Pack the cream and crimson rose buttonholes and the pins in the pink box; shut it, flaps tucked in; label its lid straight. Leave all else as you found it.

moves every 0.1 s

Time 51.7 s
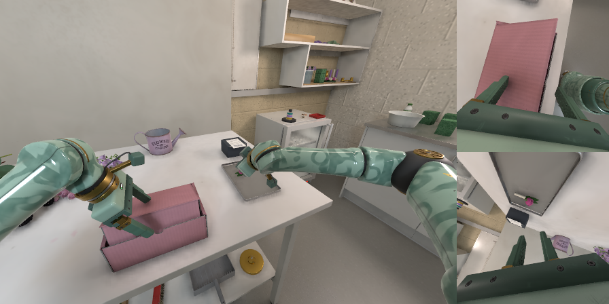C527 R513583390479552583432553450030e593549319 L447587327535589530542514410095e393571257 E476527

R534514553512483471500 L503514494
R534514552512484472505 L502515496
R533514551512484473500 L502513497
R530513547511485474500 L501512498
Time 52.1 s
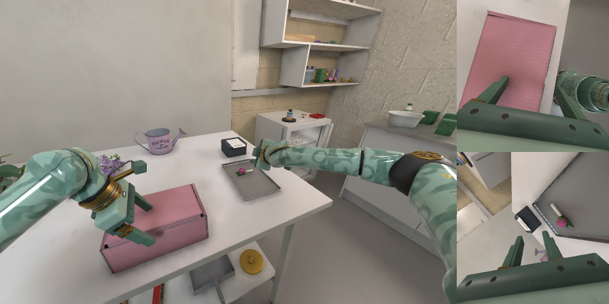C527 R530589416478545586478584450039e593550319 L448592325536590526542509410095e393574256 E476527

R524511538509488479500 L501509499
R517508526506492485500 L500507499
R508504512504496492500
hold
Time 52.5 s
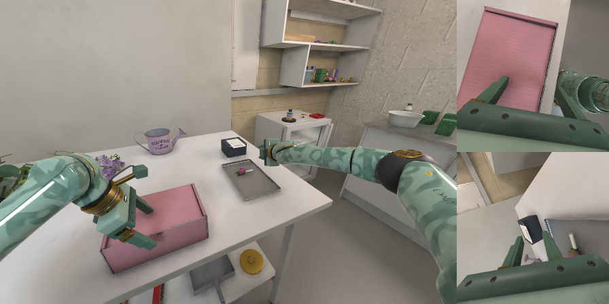C527 R537593428477542588505590458039e589551321 L448594325536590526542509410095e393575255 E476527

R499501500
R500500500
hold
L500501500
L500490500e502494504
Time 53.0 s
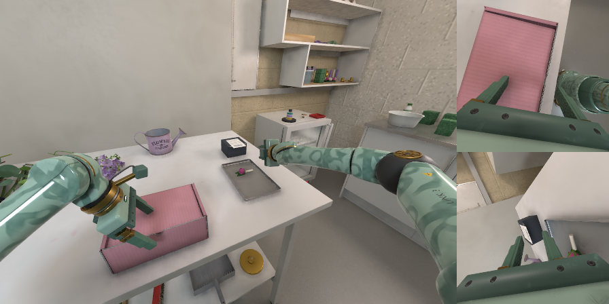C527 R537593428477542588505591458039e589551321 L448594325536589526542509410095e393575255 E476527

L496477502498499500474e500485506
L483470509498499499500
L468471516498500498460
L458475521498500497471
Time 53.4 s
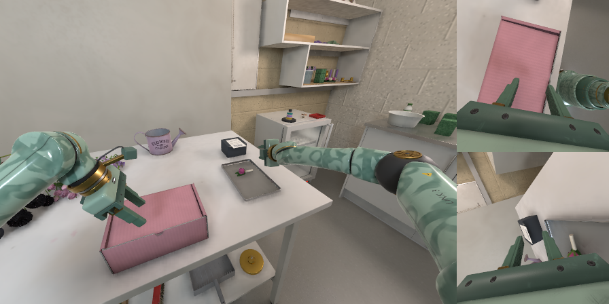C527 R537593428477542588505591458039e589551321 L441584329537590524543506410041e392567258 E476527

L455478523498499497471
L456480523498499497500
L459481521498499498488
L468485517498499499500
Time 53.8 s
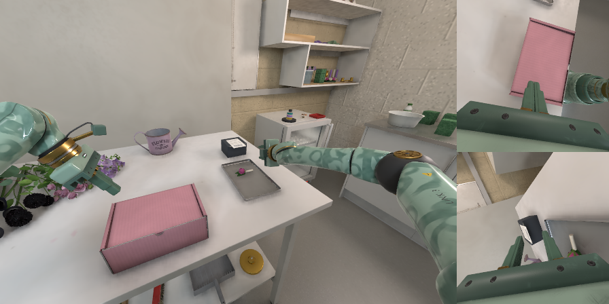C527 R537593428478542588505591458039e589551321 L422575339542589520544500410000e395556262 E476527

L477490512
L488495506500500500500
hold
hold
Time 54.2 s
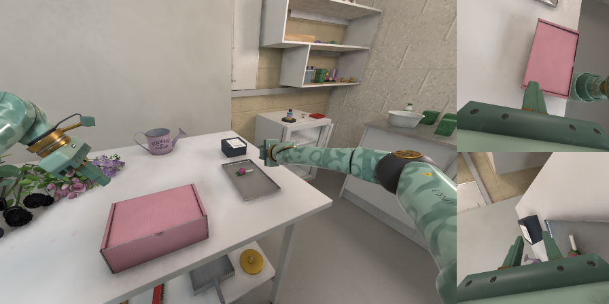C527 R537593428477542588505591458039e589551321 L416572342543588519543498410000e398551265 E476527

hold
B500497502
B500489510
B501477520
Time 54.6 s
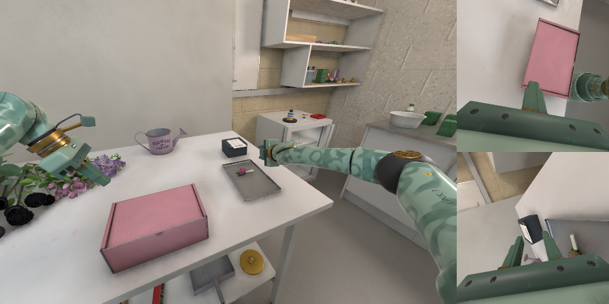C527 R538593428478542588505591458039e589551323 L416572342543588519544499410000e399551264 E476527

B501465529
B501457537
B502451542
B502449543
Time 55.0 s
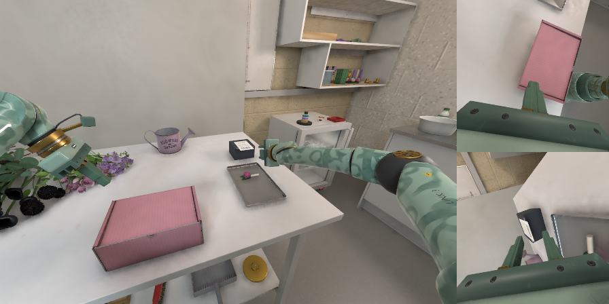C527 R537593428477542588505591458039e589551322 L416572342543588520544499410000e398551265 E476527

B502453540
B502457536
R499499499 B501466528
B500478518
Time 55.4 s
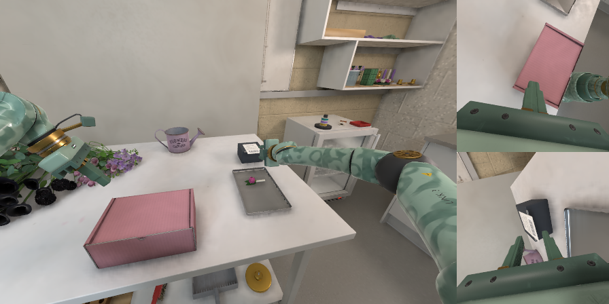C527 R537593428477542588505591458039e588551321 L416572342542588519544499410000e397551264 E476527

B500491508
hold
hold
hold
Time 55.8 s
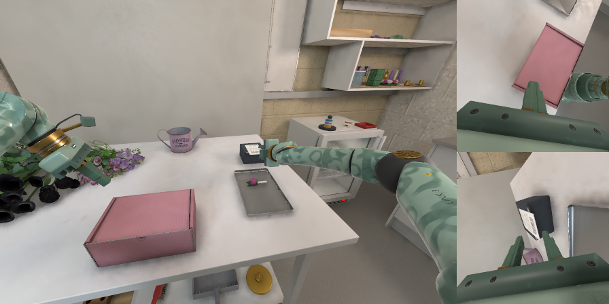C527 R537593428478542588505591458039e589551322 L416572342543588519544499410000e398551265 E476527

hold
hold
hold
R498502508
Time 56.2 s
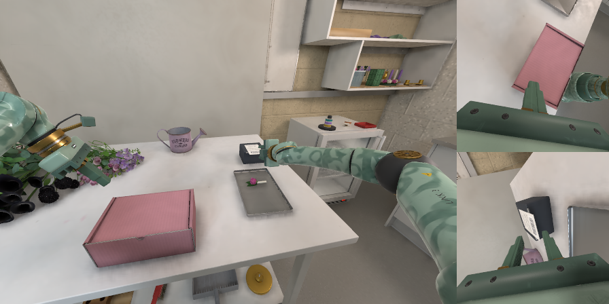C527 R537593428477542588505591458039e589551321 L416572342543588519544499410000e398551265 E476527

R496505518500499500500
R494507523
R494507523500499499500
R495506519
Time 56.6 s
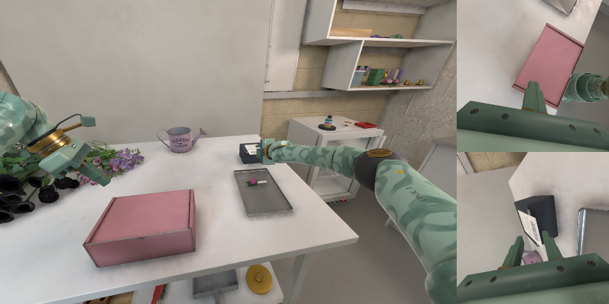C527 R535596436476542587506590458039e577552326 L416572342542588519544499410000e398551264 E476527

R497503514501500500462
R499501507
R500500502
hold
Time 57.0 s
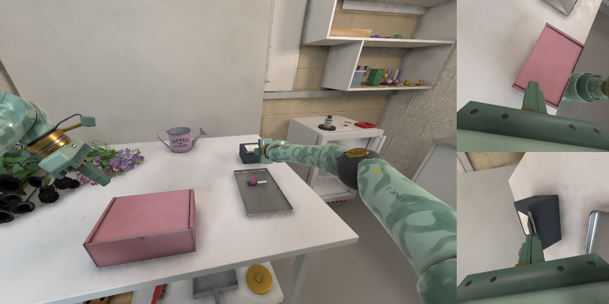C527 R534597441476542588506591459000e571553328 L416572342542588519544499410000e398551265 E476527

R501497500
R501488500
R501476501
R500464502e500480501
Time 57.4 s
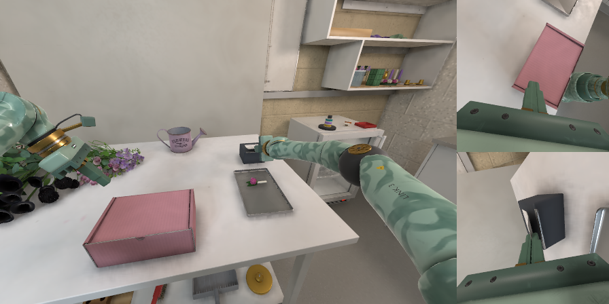C527 R534592441476542588506591458000e572549327 L416572342543588519544499410000e398551264 E476527

R498456503e501482499
R493455498
R485457489
R474469472499500499500
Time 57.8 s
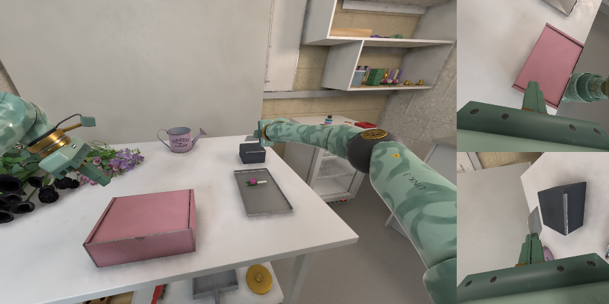C527 R531574440476542588506591458000e574540326 L416572342543588519544499410000e398551264 E476527

R465482456
R462489450
R460490449501500501500
R460491449e504492497
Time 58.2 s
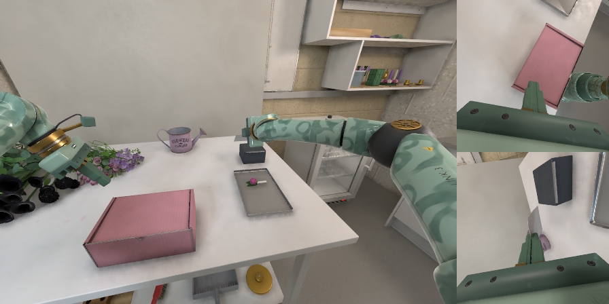C527 R517568423477542588507591458000e581536323 L416572342543588519544499410000e398551265 E476527

R460491450500499500500e497490499
R459491450e491489501
R459492449e484490504
R460495450e480489503
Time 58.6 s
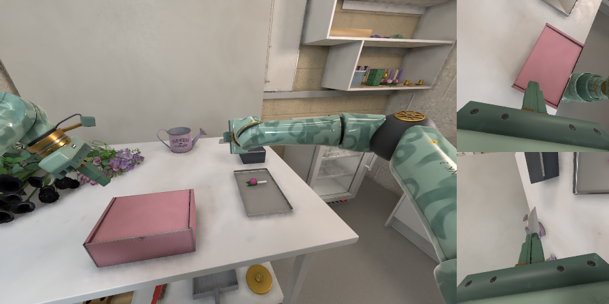C527 R500564402476541588506591459000e578531324 L416572342543588519544499410000e398551265 E476527

R460497450e472487504
R460500451
R460504452
R460508453
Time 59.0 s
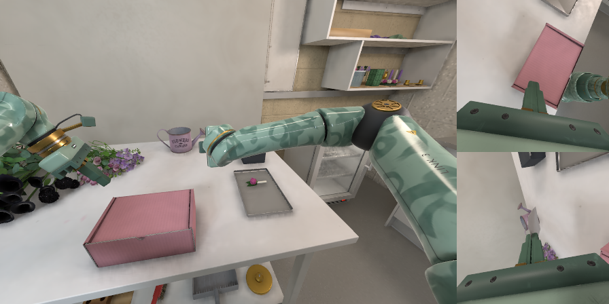C527 R481563378476541588506591459000e565527325 L416572342542588519544499410000e398551265 E476527

R460510455 L500501500
R461511455e453492498 L499508501501501500500
R461510455e449494495 L498516503501502500500
R462510456e449497492 L498518504501503500500
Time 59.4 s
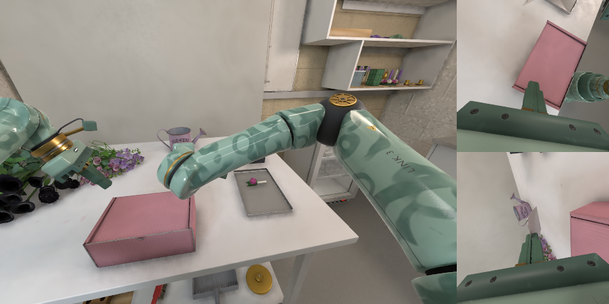C527 R466567361476541588506591459000e545525325 L415575342543588519543499410000e398553265 E476527

R462512457499500499500e448498488 L499514503
R463511457 L500509502
R464509458 L500502500
R472507466
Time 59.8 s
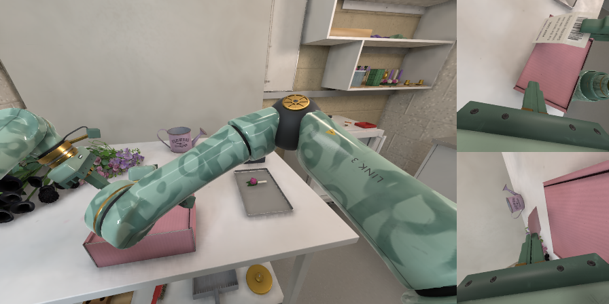C527 R447572340476542588507591458000e523524319 L415580344543588519541500409000e399555265 E476527

R480506476
R490503488
hold
hold
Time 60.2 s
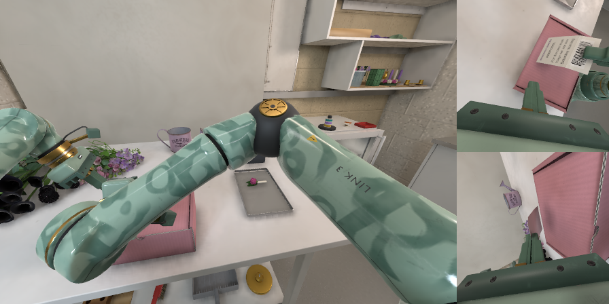C527 R442574334476542587507591458000e516525315 L415580344543588519541500409000e399555265 E476527

hold
hold
L500499500500501500500
R500505500
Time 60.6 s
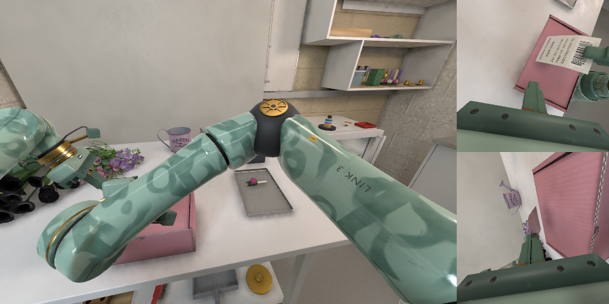C527 R442574334476542587507591458000e516525315 L415580344543588519540500408000e399555265 E476527

R500514500
R500520498 L507501500
R501520494 L519504502
R502519492 L529507504500499500500
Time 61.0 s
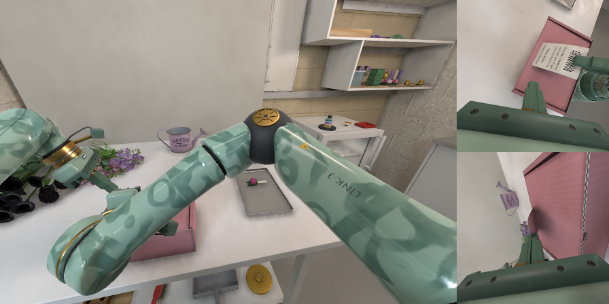C527 R442581333476542587507591458000e514529315 L419581344543588519540500408000e400556266 E476527

R502518492 L534508505
R502517492 L535509506
R501516493 L532511505
R501511496 L527514504
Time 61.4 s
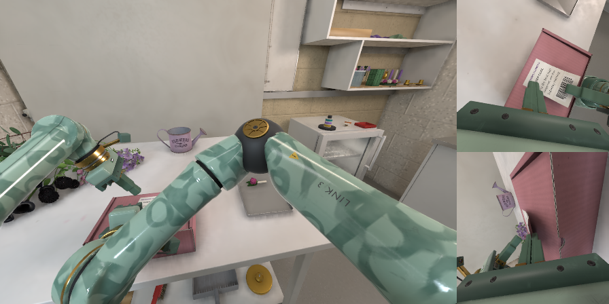C527 R442588330476542587507591458000e511533315 L431584347543588519541500409000e405560268 E476527

R501505498 L521516503
L514515502
L507512500
L502507499
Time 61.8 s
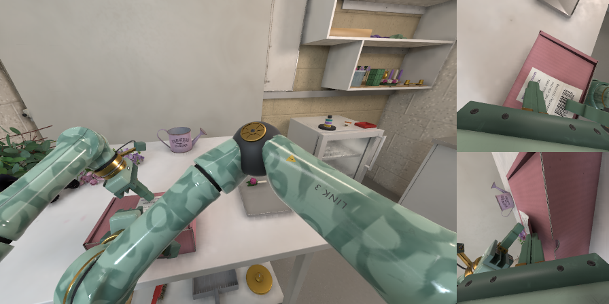C527 R442591330476542587507591458000e511533314 L439591348543588519541500409000e407564269 E476527

L500503499
hold
hold
R500499500500499501512 L500501500500499500500
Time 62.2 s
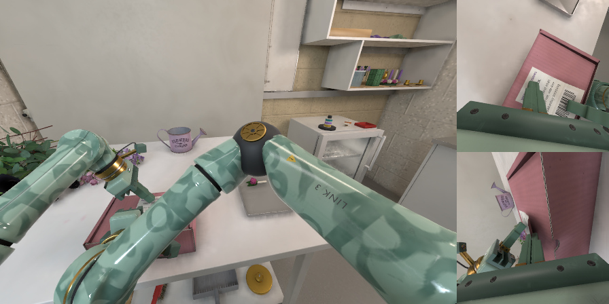C527 R442591330476542587507591458000e511533315 L439592348543588519541500409000e407565269 E476527

R500498499 L500502500
R501498493 L500502500
R502497487
R503498479
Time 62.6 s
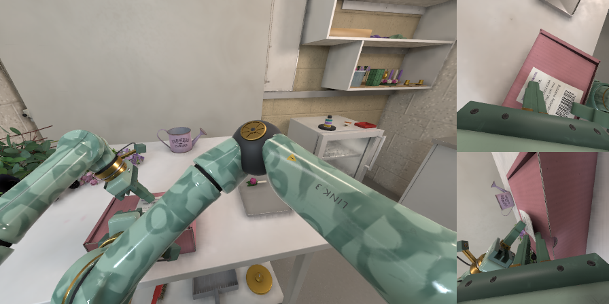C527 R443590327474542587506591458012e510533314 L439592348543588520541500409000e407565269 E476527

R504500475
R505505473
R505511475
R503518486
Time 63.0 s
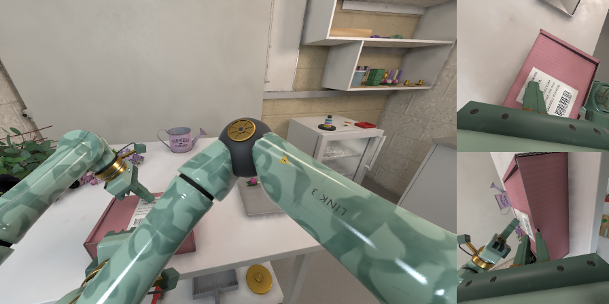C527 R444592316474542587506591458012e505531309 L439592348543588520541500409000e407565269 E476527

R500522498
R499518505 L500502497
R499512506 L501502492
R500505503500500499500 L502502486
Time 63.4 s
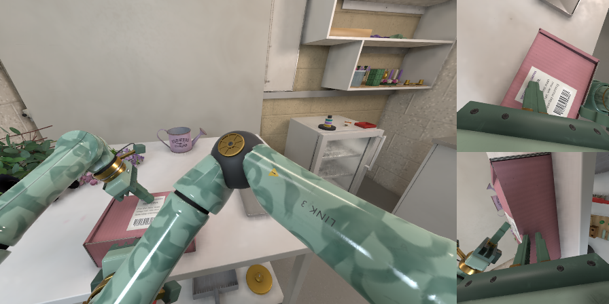C527 R444600316474542587506591459013e503536309 L439592347543588520541500409000e405566268 E476527

L503502482500500500500
L504502479
L504502477
R500501501 L504503476499500500500
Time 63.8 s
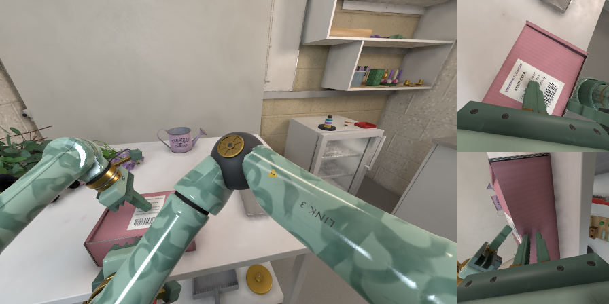C527 R444600317475542587507591459012e503536309 L441593339543588521542501409000e399570262 E476527

L504502477
L504502480
L503502483
L503502488
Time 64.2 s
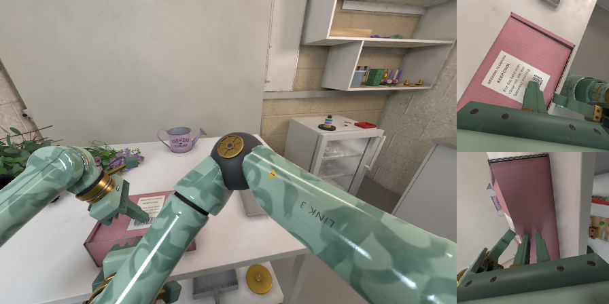C527 R444600317475542587507591459012e503536309 L442593331542588521542501409000e394573257 E476527

L502502493
hold
L501501498
hold
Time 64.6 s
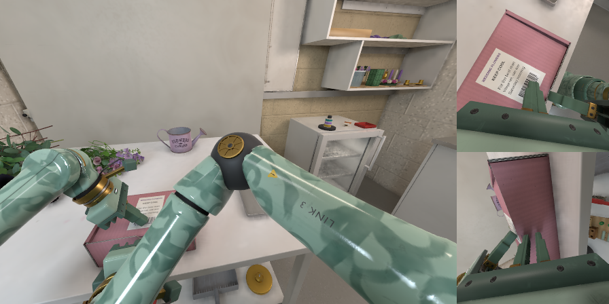C527 R444600317475542587507591459012e503536309 L442593328543588520542501409000e393573256 E476527

hold
R504491493498500500503 L498487500499500500510
R509481487495500500516 L492473500500500500537
R516472489490500498500 L475466498500500500500
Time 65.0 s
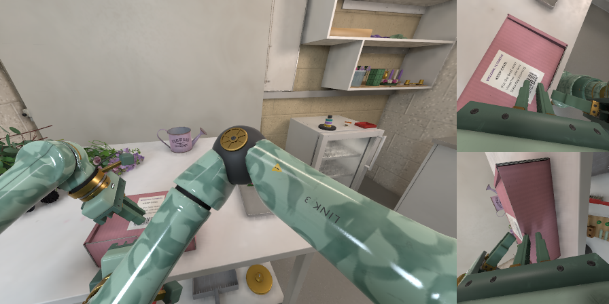C527 R446598315475544586507590457012e504532309 L442590328543588520542500409015e392569256 E476527

R522467495485500497532 L458467496500500500538
R528465502482500497500e548480525 L449468497500501500500e491486494
R533466507483500497540e556485525 L447470497499501500531e488476492
R541470515485500498532e562490523 L449472497e487470491
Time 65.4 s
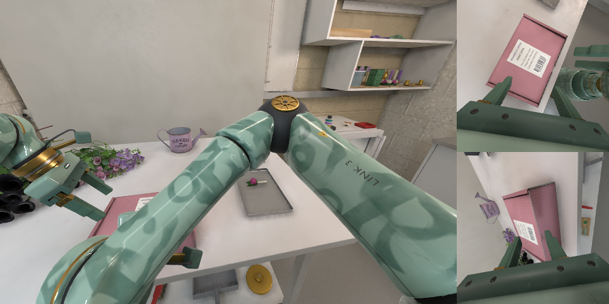C527 R458582314477565572511576435052e523523318 L421575327543588519541500409096e386559253 E476527

R547474521487500498532e569496520 L451471497500500500514
R550477524489500498500e572501515 L463478497
R551478526490501498517e572505509 L474485498
R549480525490501498500 L487493499
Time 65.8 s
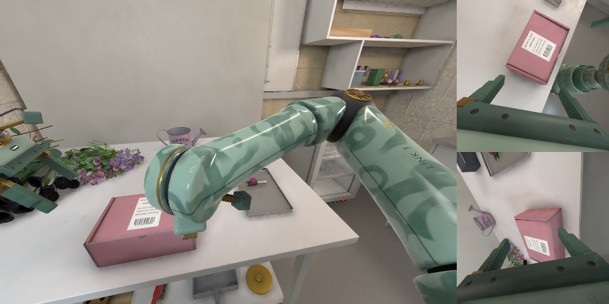C527 R478572324479577560512563423102e554523325 L403564325544588519541499409110e383550251 E476527

R545481523491500498508
R536484518493500498500 L500500500
R526489513495500499500
R513494507497501499500
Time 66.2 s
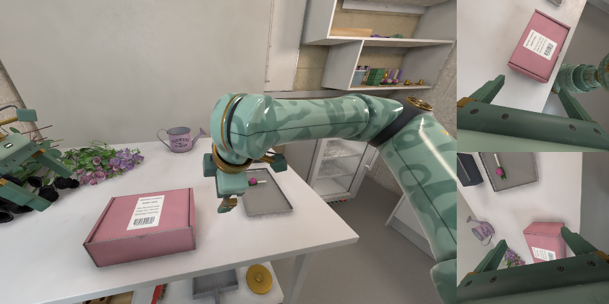C527 R494565332480584551514554417110e574526323 L402564325543588519541500409110e383549251 E476527

R504498502
hold
hold
hold
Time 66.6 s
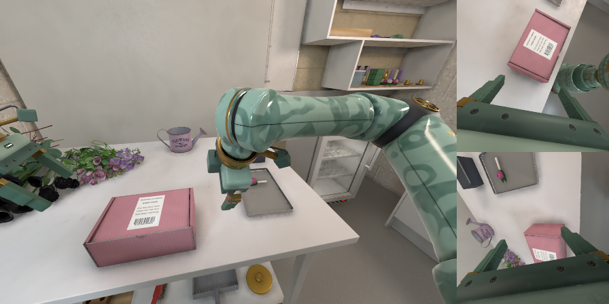C527 R495565333481585550513553416110e575525323 L402564325543588519541499409110e384549251 E476527

hold
hold
L501499499
hold
hold
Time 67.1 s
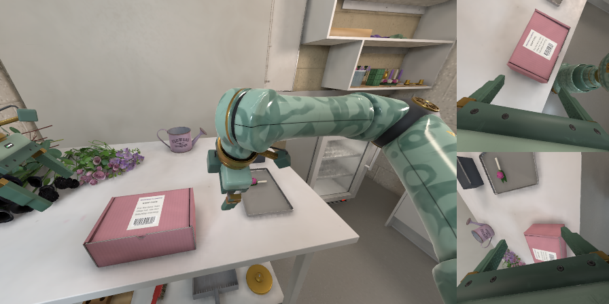C527 R495565333481584550513553416110e575525323 L403564325543588519541500409110e384549251 E476527

hold
hold
hold
hold
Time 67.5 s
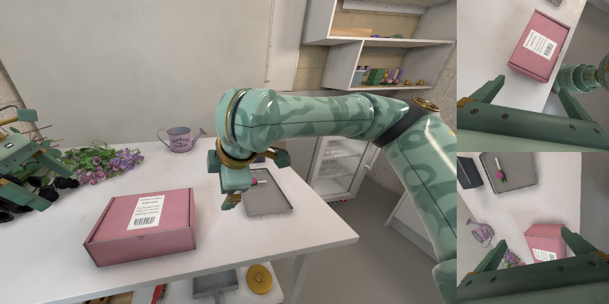C527 R495565333481584550513553416110e575525323 L403564325543588519541499409110e384549251 E476527

hold
hold
hold
hold
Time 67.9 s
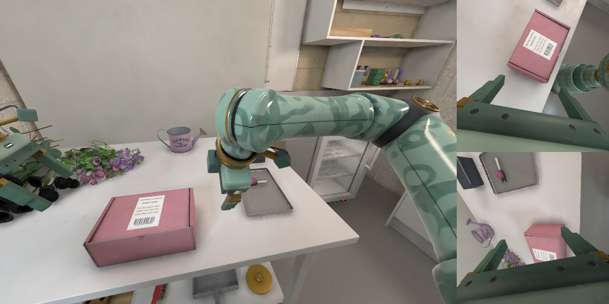C527 R495565333481584550513553416110e575525323 L403564325543588519541499409110e384549251 E476527

done
